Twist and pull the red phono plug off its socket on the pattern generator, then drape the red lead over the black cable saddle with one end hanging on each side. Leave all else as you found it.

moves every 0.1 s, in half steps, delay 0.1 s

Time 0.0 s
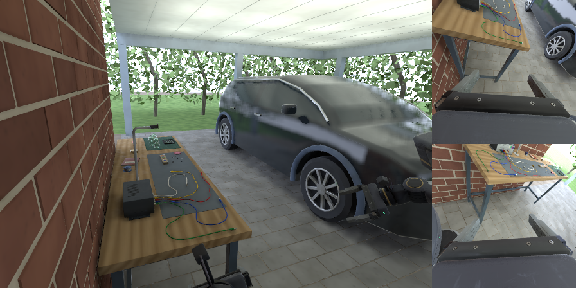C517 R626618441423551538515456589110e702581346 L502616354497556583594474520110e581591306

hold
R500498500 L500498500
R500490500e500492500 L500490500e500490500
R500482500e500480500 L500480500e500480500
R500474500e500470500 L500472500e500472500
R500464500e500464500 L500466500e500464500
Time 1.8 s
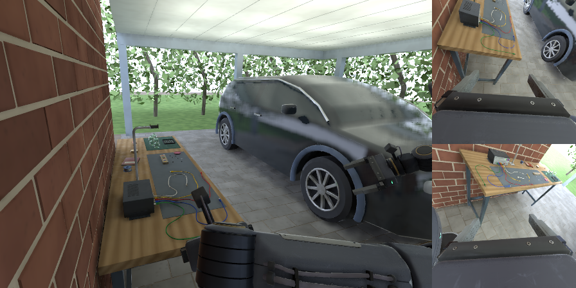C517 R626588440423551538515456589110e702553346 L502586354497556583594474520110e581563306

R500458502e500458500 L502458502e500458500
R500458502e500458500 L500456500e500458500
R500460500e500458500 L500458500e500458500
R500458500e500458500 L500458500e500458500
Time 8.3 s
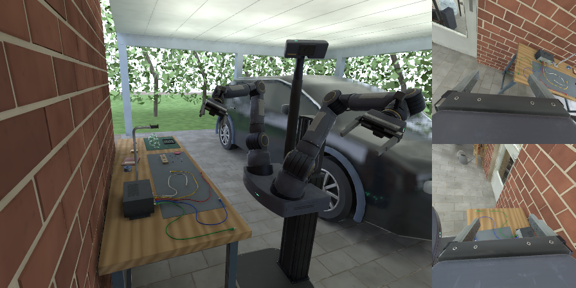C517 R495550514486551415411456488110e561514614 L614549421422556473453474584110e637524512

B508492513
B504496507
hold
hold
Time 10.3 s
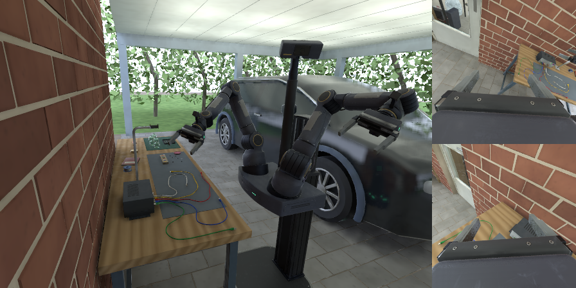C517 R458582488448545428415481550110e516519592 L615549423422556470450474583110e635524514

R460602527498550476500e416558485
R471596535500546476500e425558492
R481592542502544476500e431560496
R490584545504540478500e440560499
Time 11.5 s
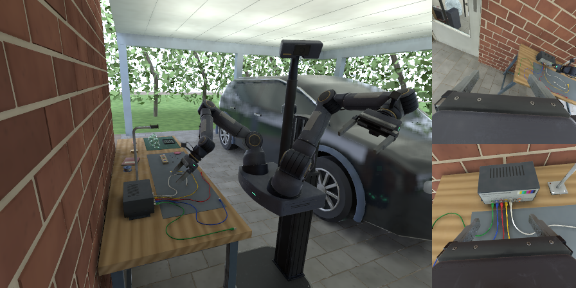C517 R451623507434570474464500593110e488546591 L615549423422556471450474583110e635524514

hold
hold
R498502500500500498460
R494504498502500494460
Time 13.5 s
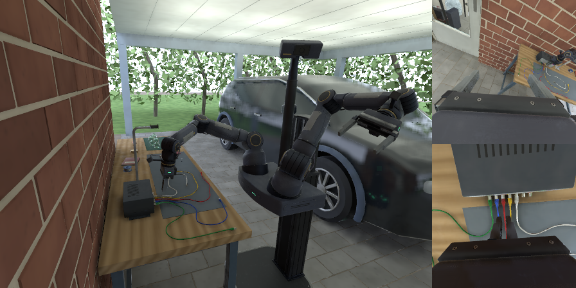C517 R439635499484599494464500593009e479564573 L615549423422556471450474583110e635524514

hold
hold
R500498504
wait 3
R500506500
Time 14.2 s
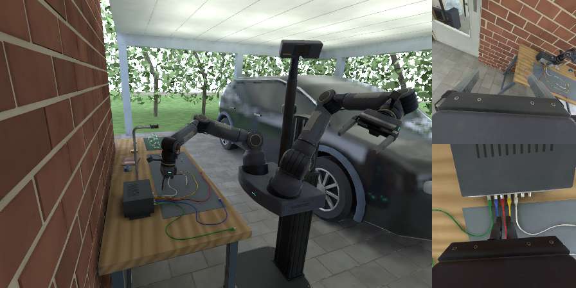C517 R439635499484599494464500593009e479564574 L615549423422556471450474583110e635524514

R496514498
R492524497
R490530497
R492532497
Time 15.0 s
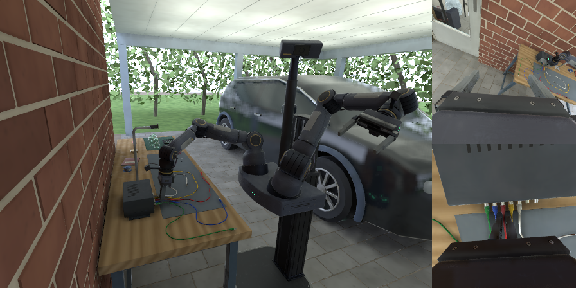C517 R436646498484599494464500593009e478570571 L614549423422556471450474583110e635524514

R498518500
R498508500498500500500
R494502498496500498500
R492500497494500498500
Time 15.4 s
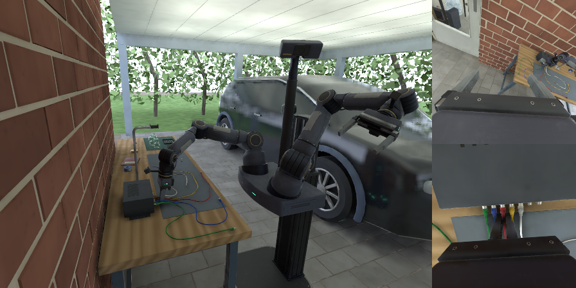C517 R435649498485599493464502593008e477573571 L615549423422556471450474583110e635524514

R490500497492500499500
R492498499492500499500
R494498498494500498500
hold
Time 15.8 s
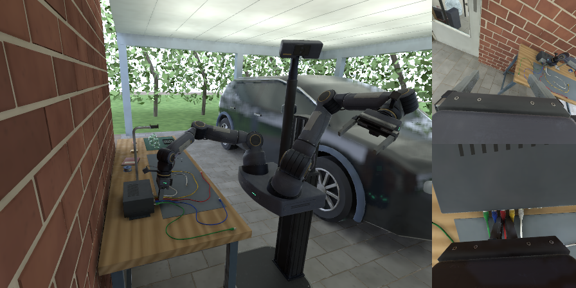C517 R434649497486598488464507593008e477574572 L615549423422556471450474583110e635524514

hold
hold
R498498500500500500492
R500498502
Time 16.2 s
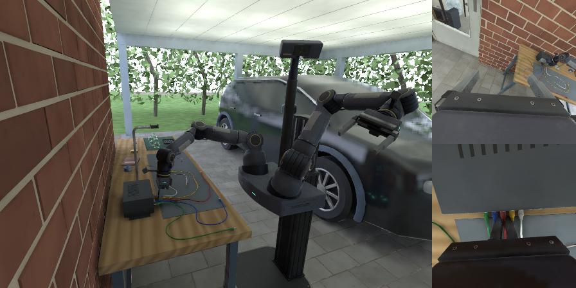C517 R434649497486598488464507593008e477574572 L615549423422556471450474583110e635524514

hold
hold
hold
hold
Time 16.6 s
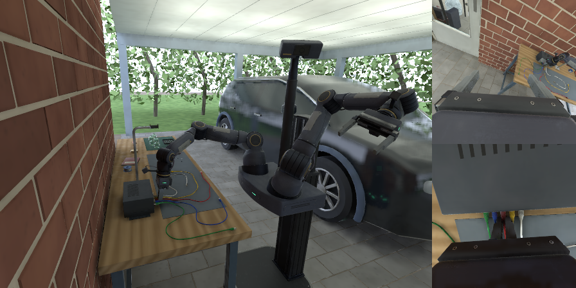C517 R434649497486598487464507593006e477574572 L615549423422556471450474583110e635524514

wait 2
R502498502
R504498504
R506498505506500503500
R506498505521500508500
hold
R508498501494500497500
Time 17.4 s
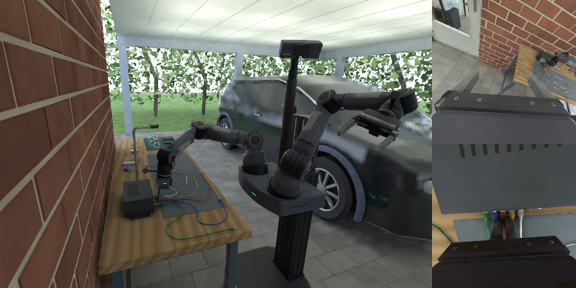C517 R434649497482598496464498593006e477573568 L614549423423556470450474583110e635524514

R508498503488500495500
R506498505510500501500
R506498505514500503500
R508498501494500497500
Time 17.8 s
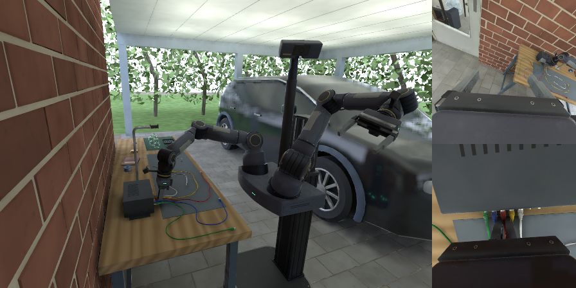C517 R434649497483598496464497593006e477573568 L614549423423556470450474583110e635524514

hold
R506500505508500501500
hold
R508498501494500495500e495512516
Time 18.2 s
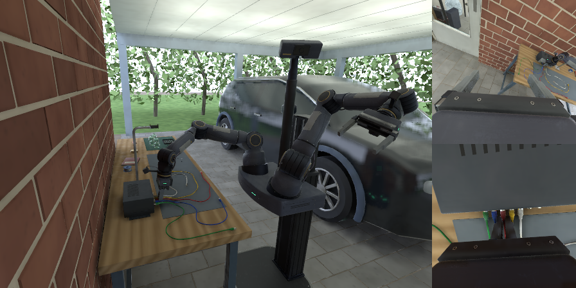C517 R434649497483598494464500593006e477573569 L614549423423556470450474583110e635524514

hold
R506500505508500501500
R506500505512500505500
R508500501494500497500
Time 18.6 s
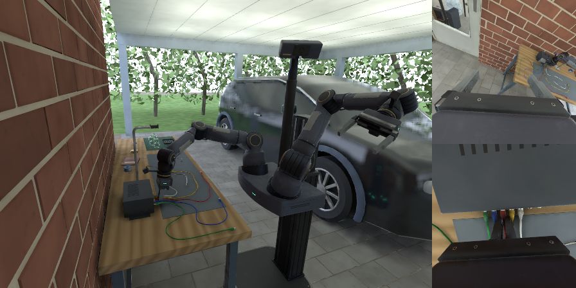C517 R434649497483598494464500593005e477574570 L614549423423556470450474583110e635524514

R508498503
R506498505508500501500
hold
R508498501494500497500
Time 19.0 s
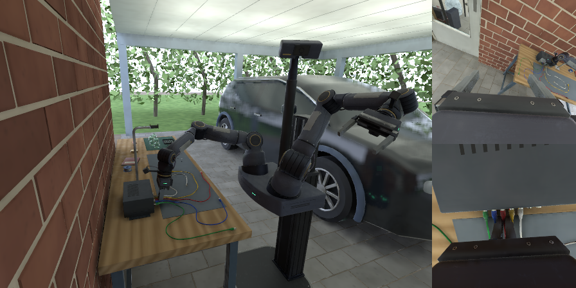C517 R434649497483598493464500593005e477574570 L614549423423556470450474583110e635524514

hold
R506500505508500501500
hold
R508498503494500497500
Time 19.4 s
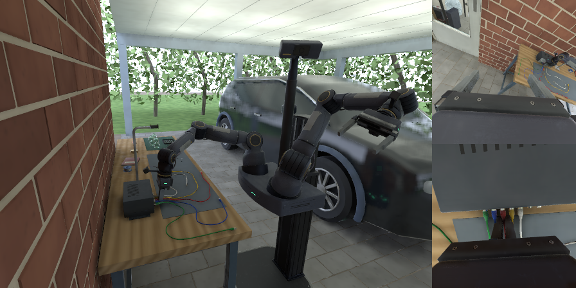C517 R434649497483598493464500593005e477573570 L614549423423556470450474583110e635524514

hold
R506498505510500501500
R506498505514500503500
R508500501492500497500
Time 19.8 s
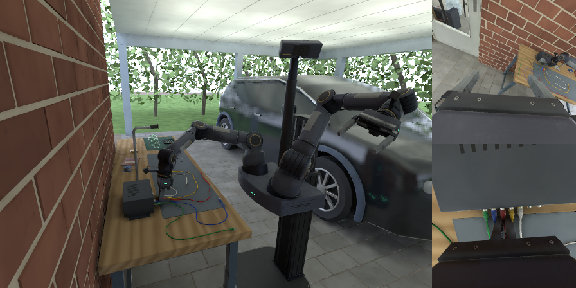C517 R435649497483598496464497593005e477573569 L614549423423556470450474583110e635524514

R508500503488500495500
R506498505510500501500
R506498505514500503500
R508498501492500495500
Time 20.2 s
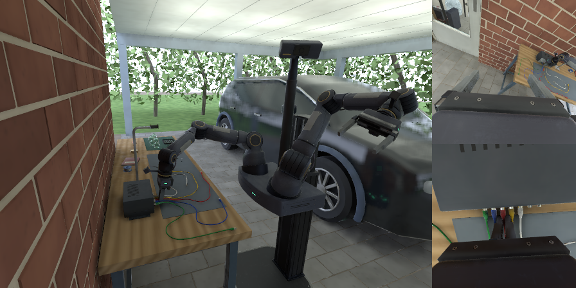C517 R435649498482598496464497593005e477573569 L614549423423556470450474583110e635524514

R508498501479500492500
R506498503487500493500
hold
hold
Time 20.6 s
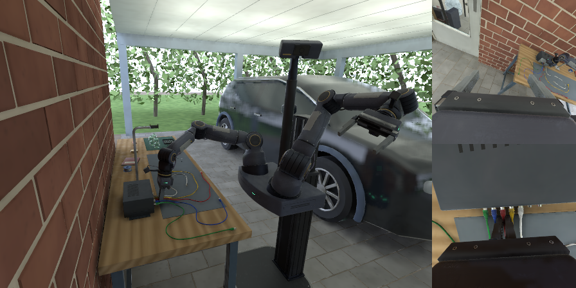C517 R435649497486598487464507593005e476574574 L614549423422556471450474583110e635524514

hold
R504498502500500498510
R502500500500500498504
hold
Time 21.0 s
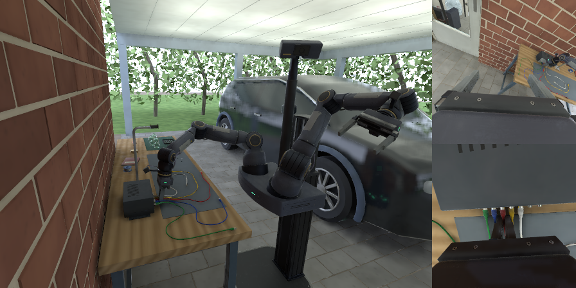C517 R435649497486598487464507593005e476574574 L615549423422556471450474583110e635524514

hold
R498498500
R496498500
R496498498
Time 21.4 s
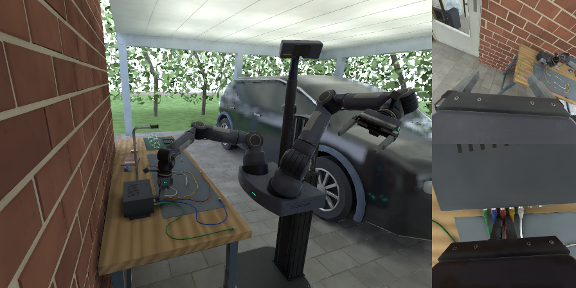C517 R435649497487598487464507593007e476575573 L615549423422556471450474583110e635524514

R496498498
hold
R498498500
hold
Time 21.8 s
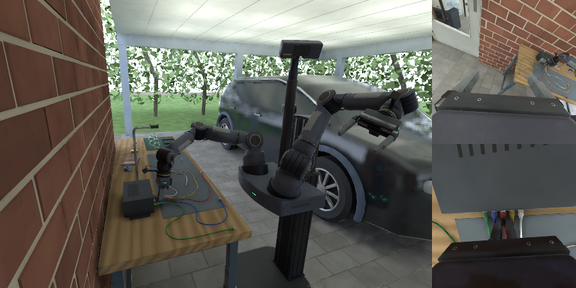C517 R434649497487598487464507593008e476575572 L615549423422556471450474583110e635524514

hold
R498498500500500502495
hold
R500498500
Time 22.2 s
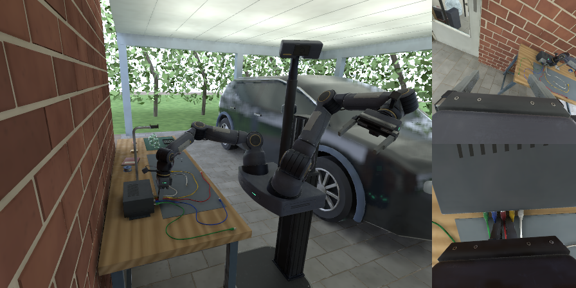C517 R434649497487598488464507593008e476575572 L615549423422556471450474583110e635524514

hold
hold
hold
hold
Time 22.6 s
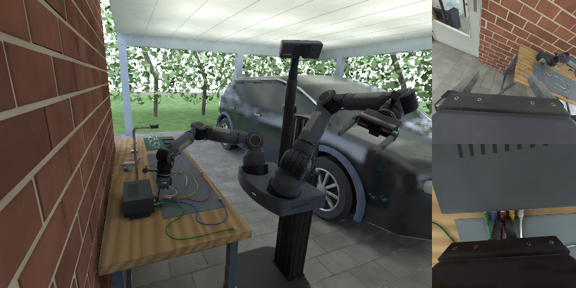C517 R434649497487598488464507593006e476575572 L615549423422556471450474583110e635524514

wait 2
R502498502
R504498502
R506498503510500505500
R506498505523500510500
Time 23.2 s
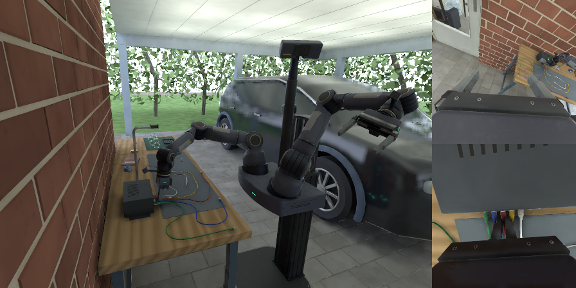C517 R434649497486598488464506593006e477574571 L614549423423556471450474583110e635524514

R506498503512500505500
R506498502487500493500
R506498503492500495500
R504498506514500505500
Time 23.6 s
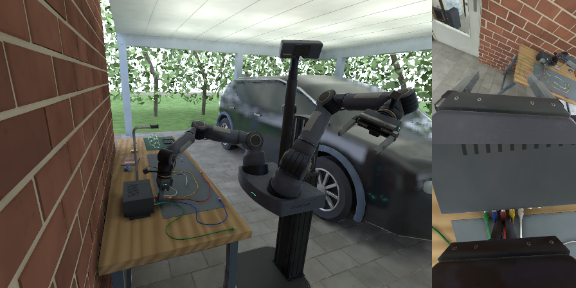C517 R434649497485598490464504593006e477574571 L614549423422556471450474583110e635524514

R506498503510500503500
R508498501487500493500
R506498503490500495500
R504498506512500505500
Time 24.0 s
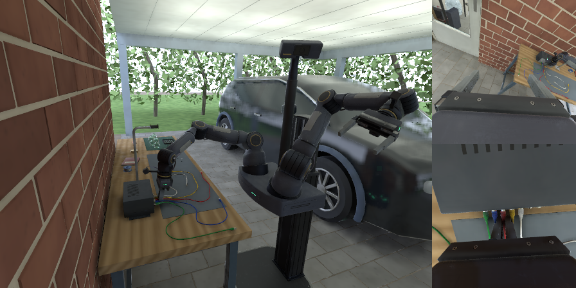C517 R434649497485598490464504593006e477574571 L614549423422556471450474583110e635524514

R506498503510500503500
R508498501490500495500
R506498503492500495500
R504498506512500503500
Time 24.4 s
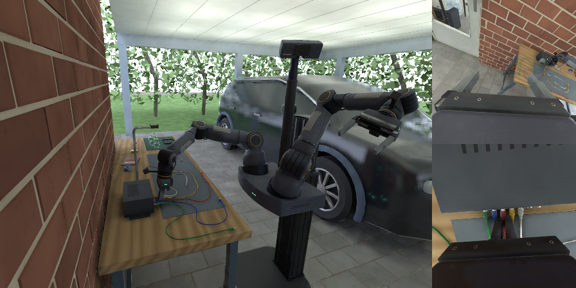C517 R434649497484598491464503593006e477573571 L614549423422556471450474583110e635524514

R506498503510500503500
R508498501488500495500
R506498503490500495500
R506498505512500503500
